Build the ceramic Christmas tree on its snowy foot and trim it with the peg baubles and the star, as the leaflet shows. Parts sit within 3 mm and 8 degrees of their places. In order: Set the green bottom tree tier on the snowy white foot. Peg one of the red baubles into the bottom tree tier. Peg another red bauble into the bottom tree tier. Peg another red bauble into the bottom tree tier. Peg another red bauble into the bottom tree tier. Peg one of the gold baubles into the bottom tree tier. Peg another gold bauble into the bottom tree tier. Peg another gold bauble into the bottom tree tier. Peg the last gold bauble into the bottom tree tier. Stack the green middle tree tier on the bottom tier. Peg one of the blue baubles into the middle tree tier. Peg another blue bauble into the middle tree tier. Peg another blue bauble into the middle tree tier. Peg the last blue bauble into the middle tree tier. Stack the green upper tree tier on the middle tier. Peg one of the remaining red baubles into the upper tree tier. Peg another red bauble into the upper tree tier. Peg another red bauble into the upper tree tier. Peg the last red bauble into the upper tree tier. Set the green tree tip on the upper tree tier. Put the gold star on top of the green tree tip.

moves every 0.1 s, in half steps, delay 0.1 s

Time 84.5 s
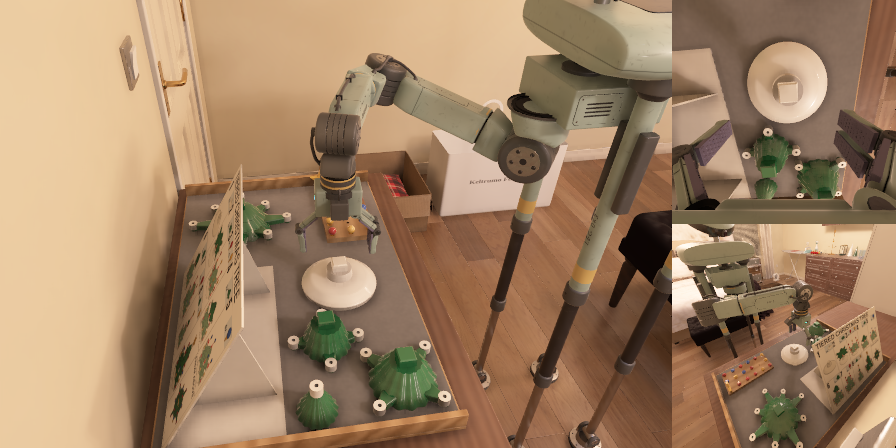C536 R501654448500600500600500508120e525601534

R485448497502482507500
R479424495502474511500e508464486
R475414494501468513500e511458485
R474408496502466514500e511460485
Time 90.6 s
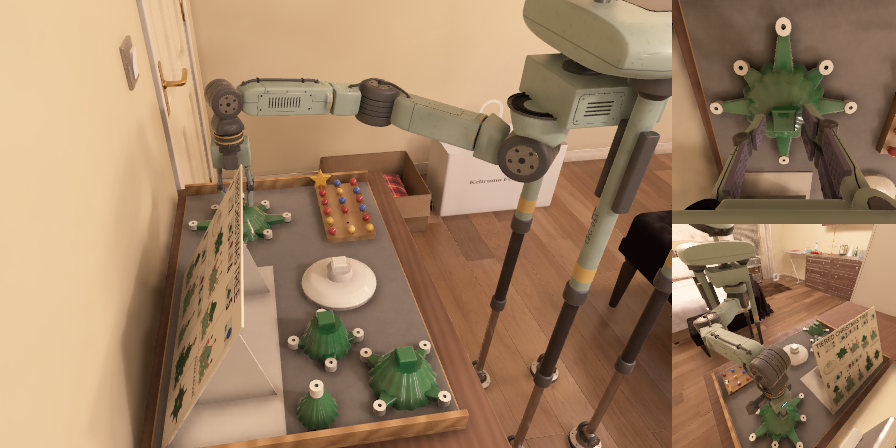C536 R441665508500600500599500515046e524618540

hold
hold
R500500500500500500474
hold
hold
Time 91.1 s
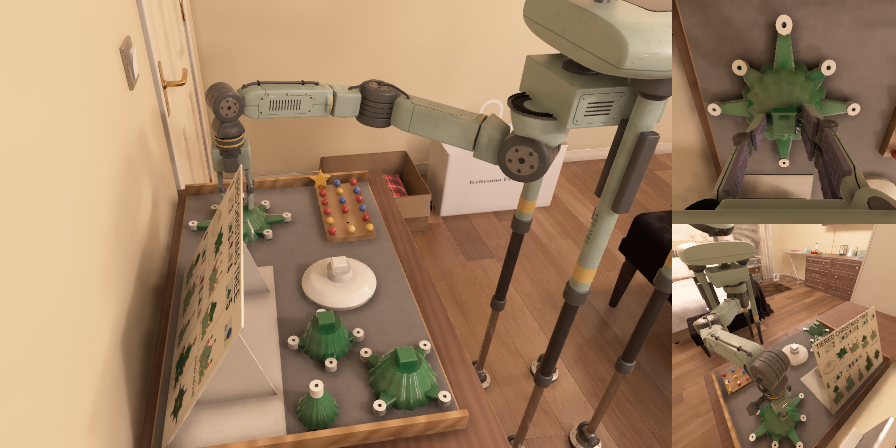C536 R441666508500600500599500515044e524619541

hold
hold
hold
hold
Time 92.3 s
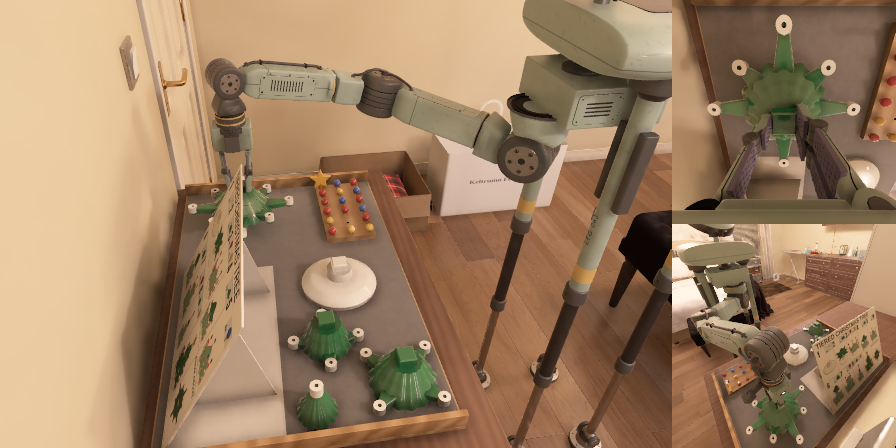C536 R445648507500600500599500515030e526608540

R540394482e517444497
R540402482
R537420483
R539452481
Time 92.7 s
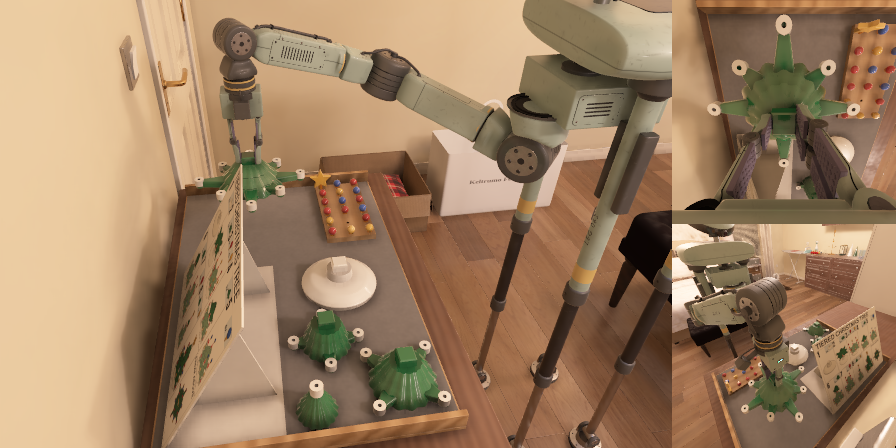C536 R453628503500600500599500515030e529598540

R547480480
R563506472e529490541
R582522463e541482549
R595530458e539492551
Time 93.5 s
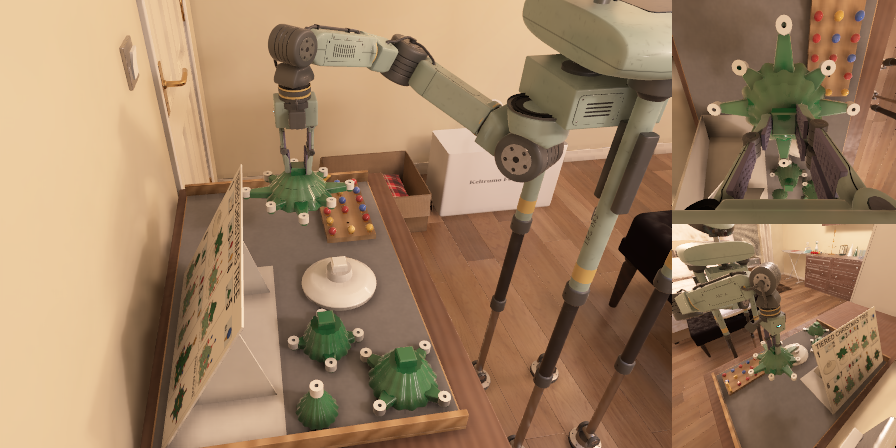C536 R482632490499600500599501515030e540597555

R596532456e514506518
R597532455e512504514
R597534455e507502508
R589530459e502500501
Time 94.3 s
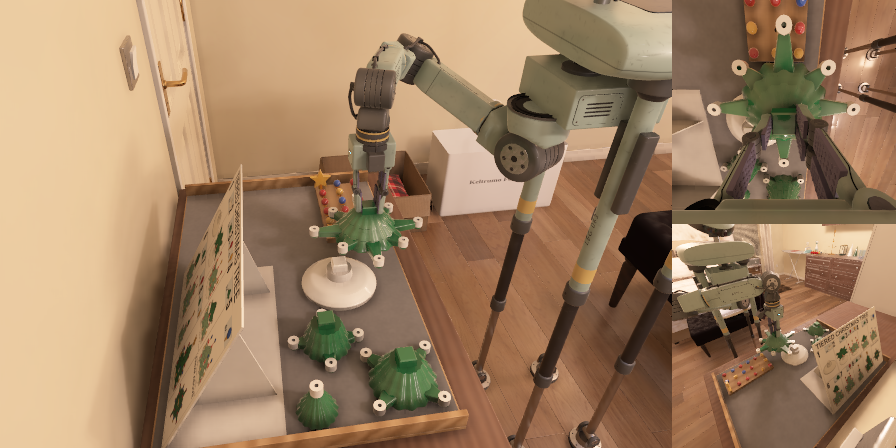C536 R518645474499600501599501516030e543598559

hold
hold
hold
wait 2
R483498480
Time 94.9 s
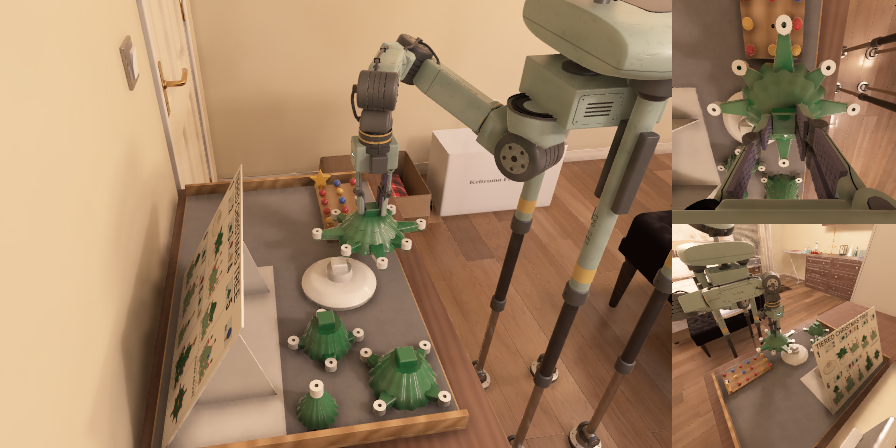C536 R518645473500600500599500516030e543598559

R464498461
R453500446e459492448
R449500441e458492439
R449500441e460494439
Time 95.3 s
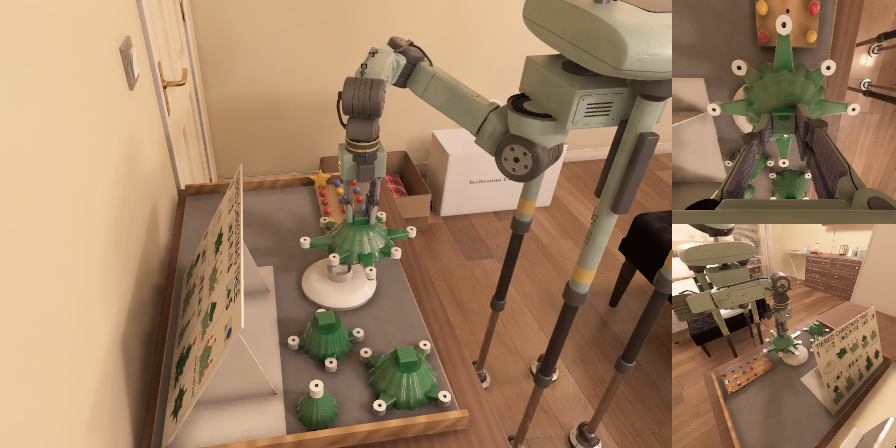C536 R511646465500600501599500516030e537598552

R453500446e466498445
R467506464e477502464
R481510479e487504481
R491516491e494508495
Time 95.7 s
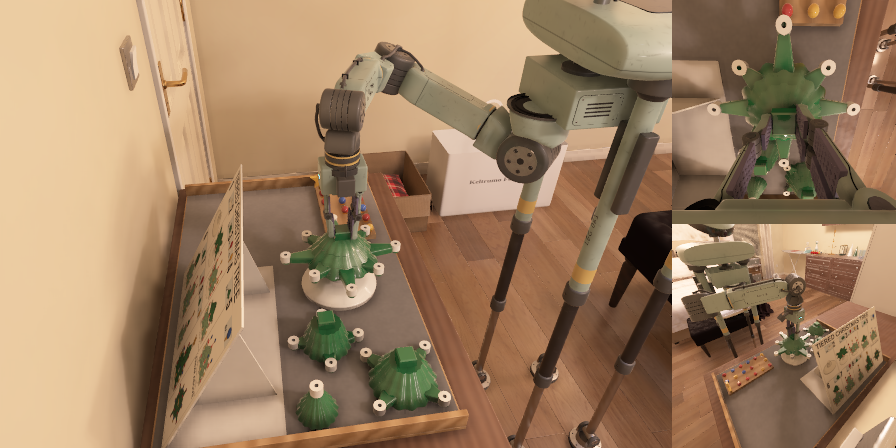C536 R502647455500600501599500516030e530597541

R498522496e496510499
R500522500e498510503
R502520501e498510503
R502510501e499504502
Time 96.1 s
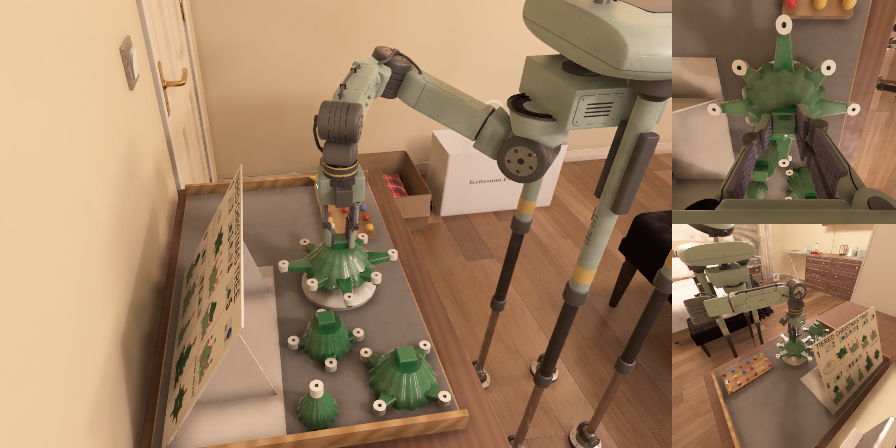C536 R502653455500600500599500516030e529600540

hold
R500498500
hold
R500502500500500500512
hold
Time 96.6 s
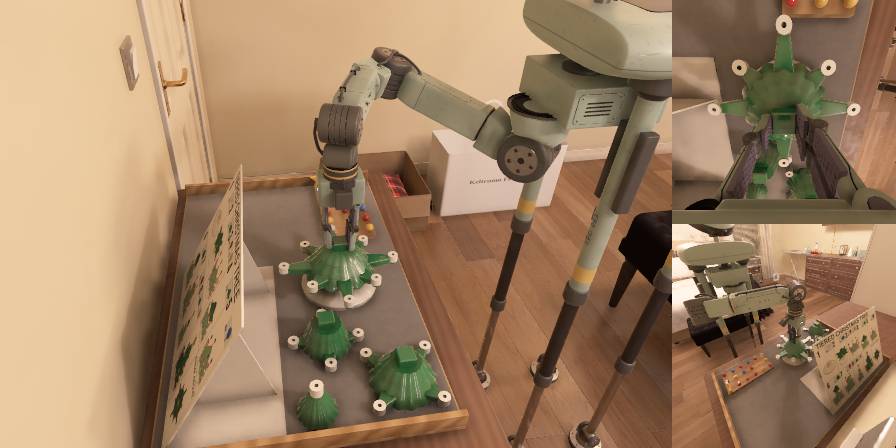C536 R502653455500600500599500516030e529600541

hold
hold
R500494500
R500474500
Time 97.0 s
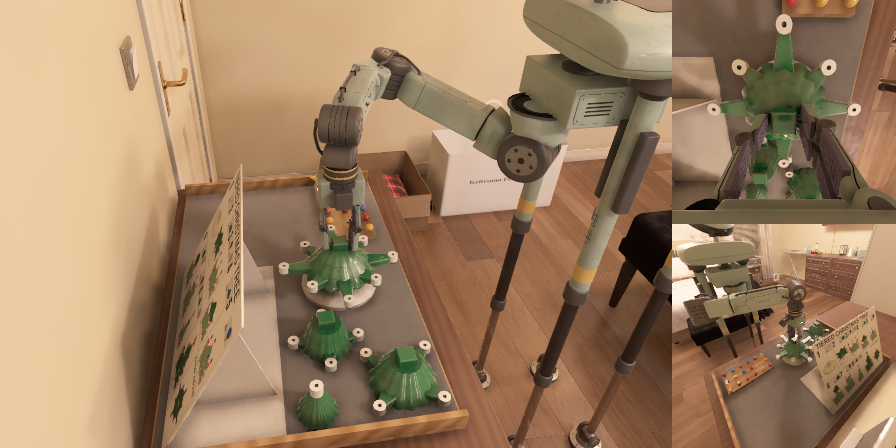C536 R502653455500600500599500516042e529600541

R500454500500500500488
R500456510500502500500e510478503
R497470520e513486512
R496490532498504499500e517496525
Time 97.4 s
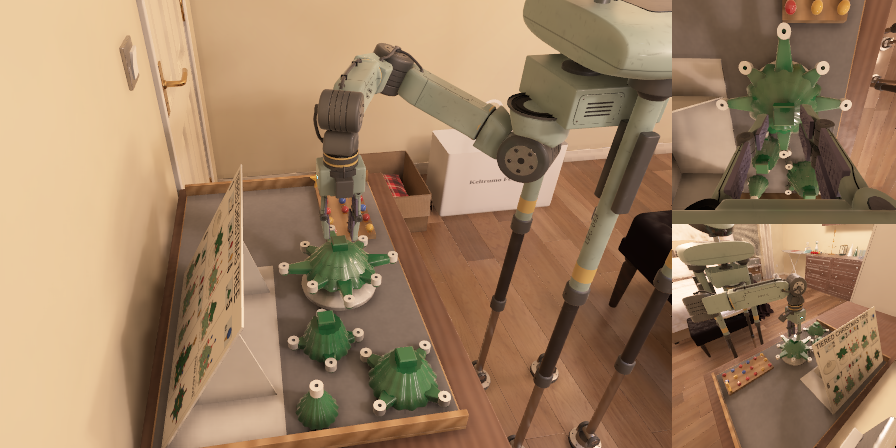C536 R502646455499600500599500516037e530597540

R495506544501504498500
R494524565501506498500
R492538583500508500500e536526566
R490550595500510500500e544530572
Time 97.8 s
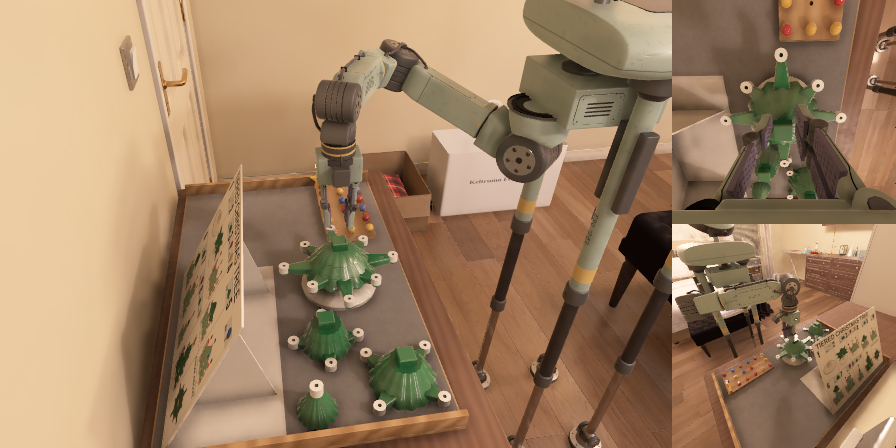C536 R501648467500600500599500512030e536600551

R491556597500510500500e550534574
R491556590500508500500e547536564
R493554581500508500500e544534555
R494546560e531526535
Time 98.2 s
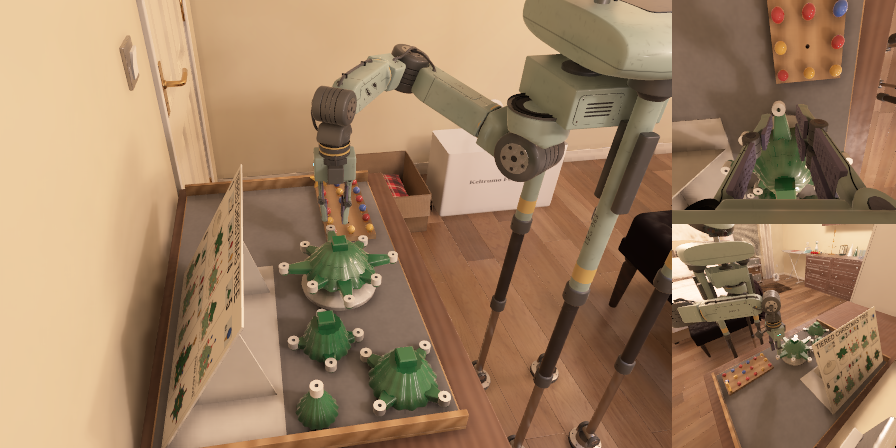C536 R499658484500600500600500506030e543605563

R495540541501504498500
R498540523
R499544512502502501500
R499544504
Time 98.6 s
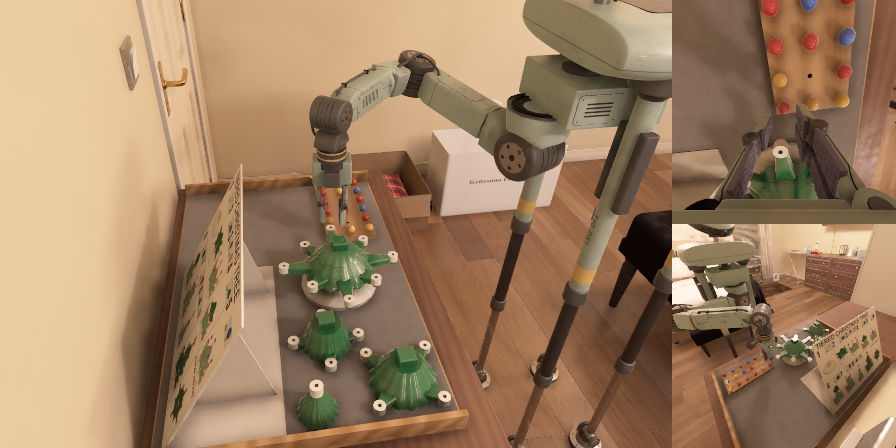C536 R498668494501600500600499503030e548612569

R500540503
R500526500
R500510500
hold
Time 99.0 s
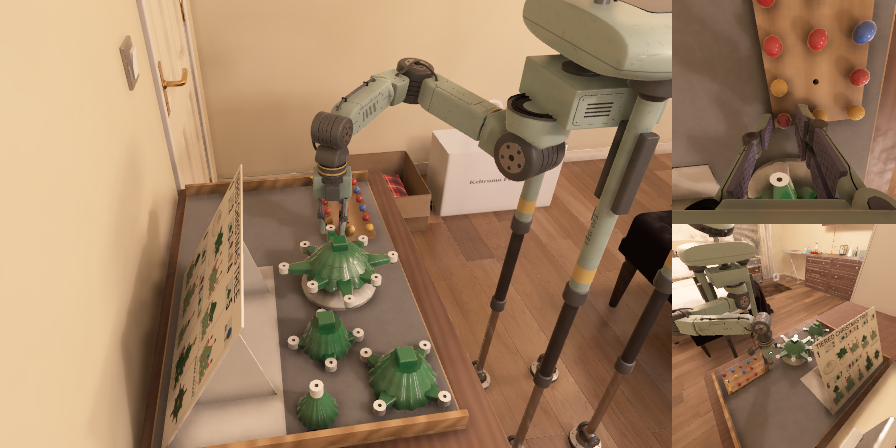C536 R498675495500600500600500502030e548615569

hold
hold
R500500500500500500483
hold
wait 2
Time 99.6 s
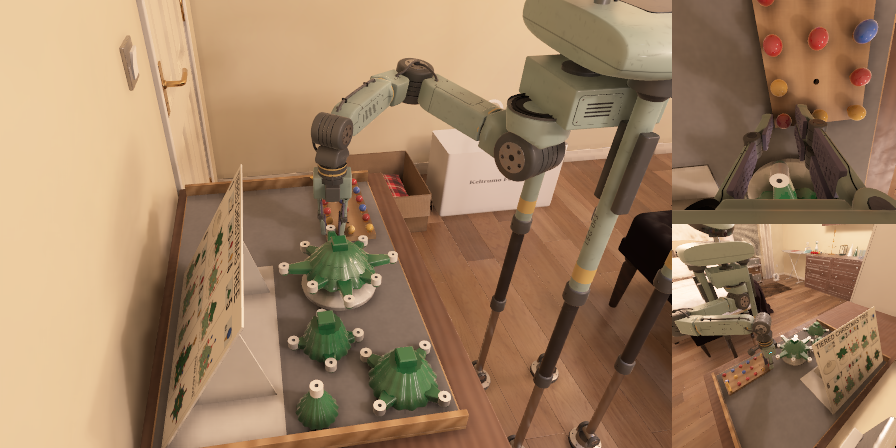C536 R498675495500600500600500502025e548615569

hold
hold
R500500500500500500493
R500500500500500500504
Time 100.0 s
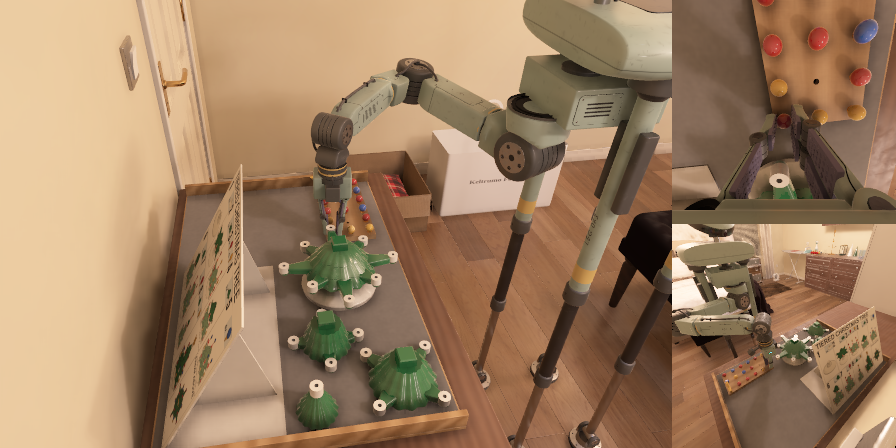C536 R498675495500600500600500502018e548615569

R500486500
R500464500e502476497
R500446497e500468493
R500442493e499470492
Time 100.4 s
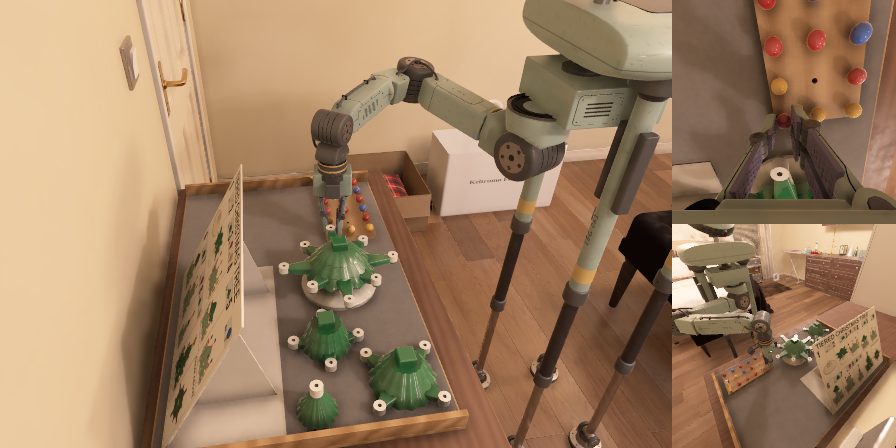C536 R498671494500600500600500502018e549612569

R498448486e492474487
R498452479e489474485
R499460474e485474479
R498464469
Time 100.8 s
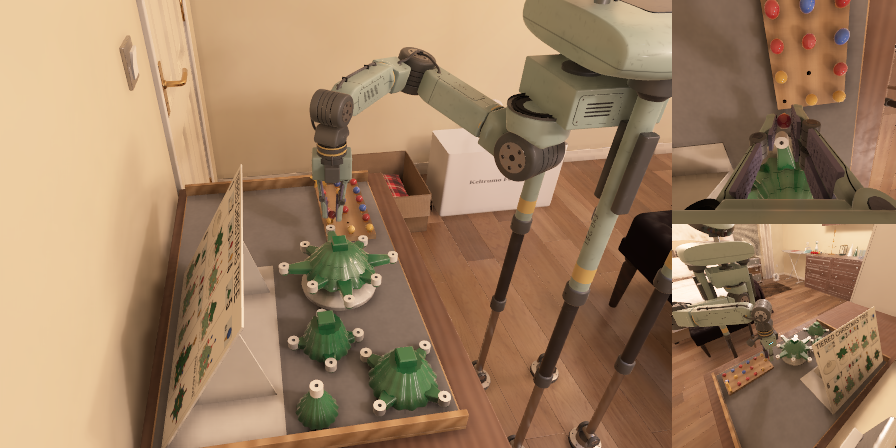C536 R498661492500600500600500502018e547607567

R499474464
R496480458
R497488463
R498494479
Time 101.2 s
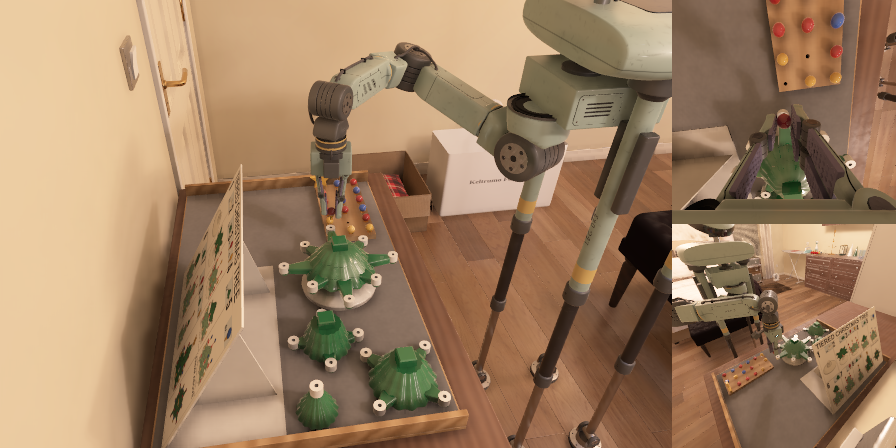C536 R497655484500600500600500502018e543604561

hold
hold
hold
hold
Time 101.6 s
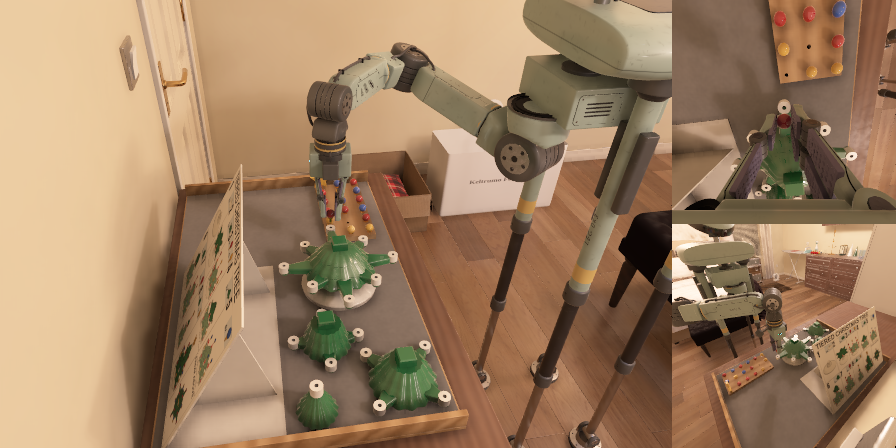C536 R497654482500600500600500502018e541603560

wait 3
R500508503
R500516507
R500522507
R500520503
R500518500
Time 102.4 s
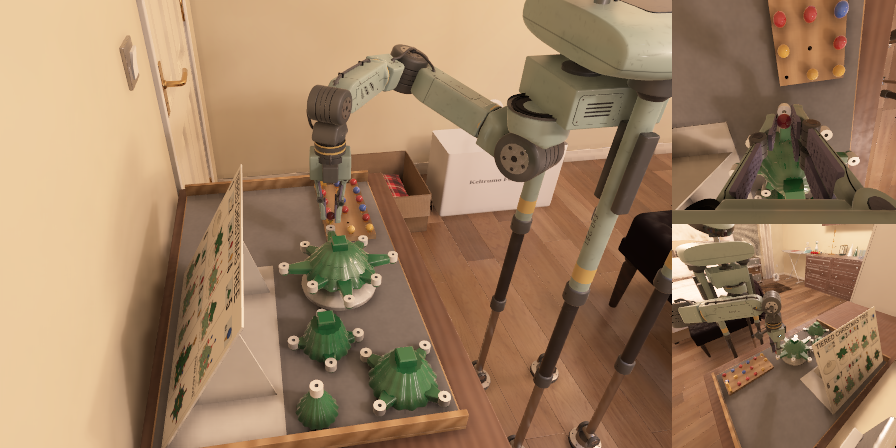C536 R497657483500600500600500502018e542605561

R500516500e500502500
R500512500e502498501
hold
hold
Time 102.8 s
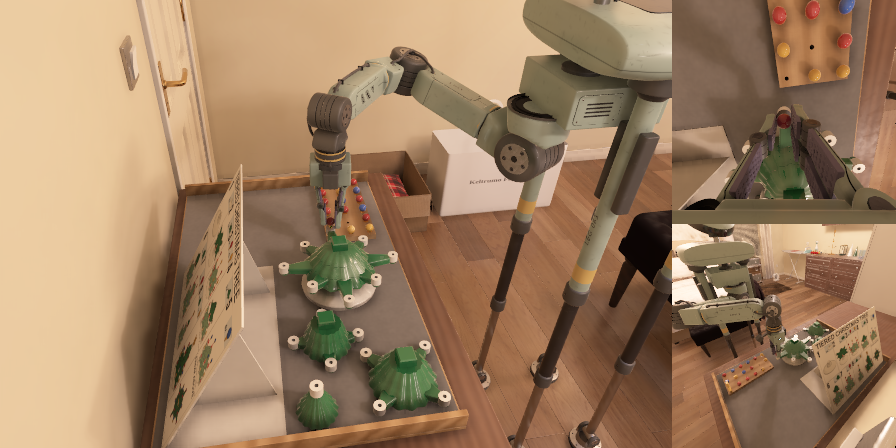C536 R497660483500600500600500502018e542606561

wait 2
R500502500
R500504500
R500504500
R500504500500500500510
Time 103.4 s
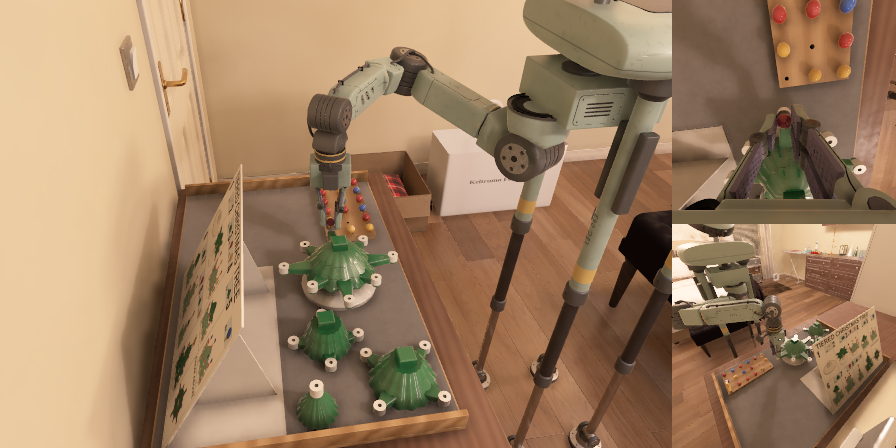C536 R497661483500600500600500502018e542606561

R500502500500500500508
hold
hold
R500496500
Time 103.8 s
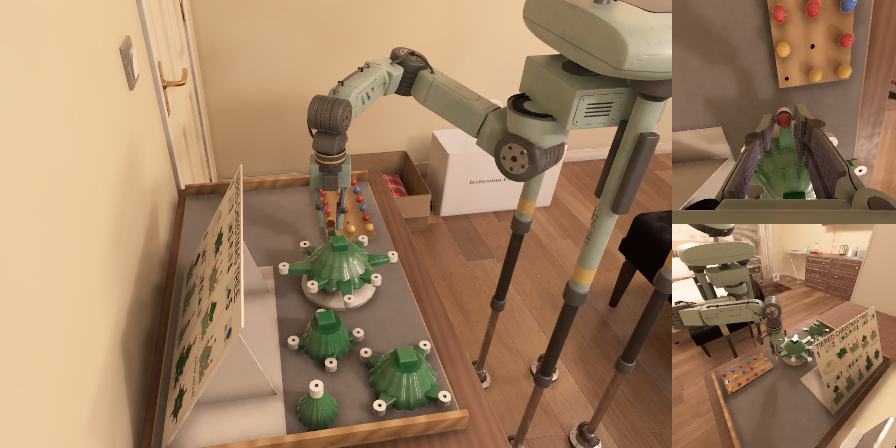C536 R497661483500600500600500502026e542606561

R500478500
R500460500500500500504
R505460506
R512474514
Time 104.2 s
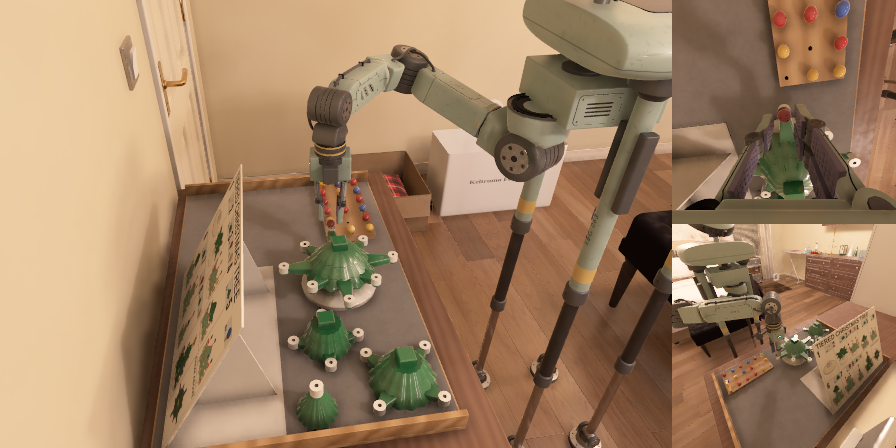C536 R497655483500600500600500502030e542604561

R519494521
R525508530e530502530
R537524547e545512543
R550536561e560520554
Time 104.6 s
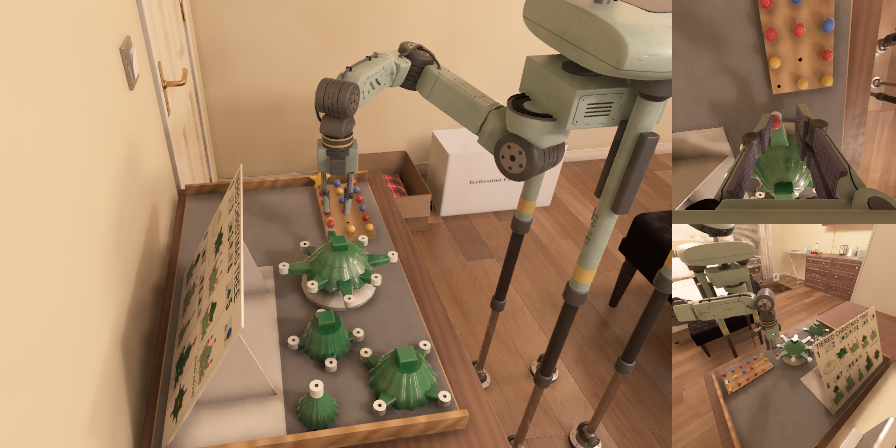C536 R501655488500600500600500502030e546604564

R558544570e572530560
R558544570e578532557
R549542558e569530545
R540540547e557526534
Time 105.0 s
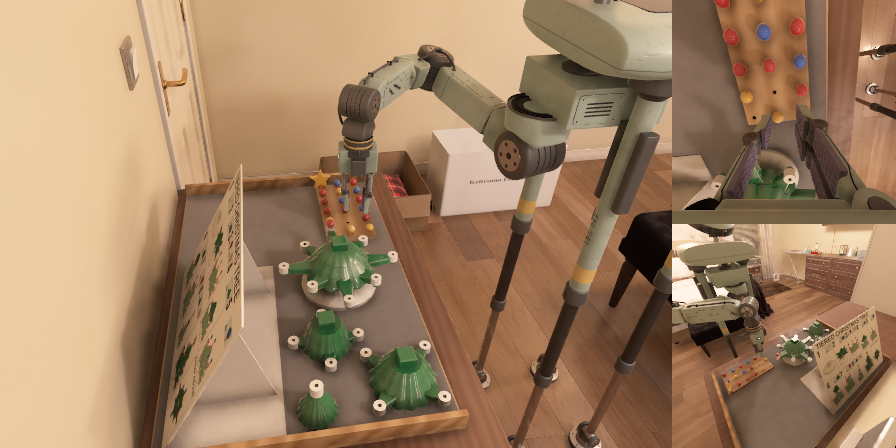C536 R513664502499600500600501502030e561609576

R526536532e538522523
R517536520e524522515
R507538510e511518508
R502536504e502512501
